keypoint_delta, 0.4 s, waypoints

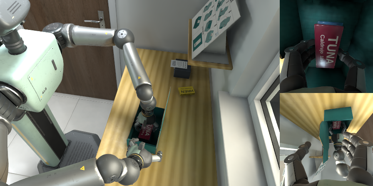R 39 770 356, 30 72 63, -93 7 36, 88, tips 0 -54 145, 23 52 146, 0 52 147, -23 52 147. L 50 972 576, 1 100 0, 96 -1 -28, 57, tips 0 39 145, 23 -36 146, 0 -36 146, -23 -36 146. Base. Camera 1810, 1 76 65, 100 -1 0

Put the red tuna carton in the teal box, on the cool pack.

R501500501495501501504500497t500501501i500500500m500499500r500500500 L500497500504499499495499502t500501500i500499500m500499500r500499500 B500500500
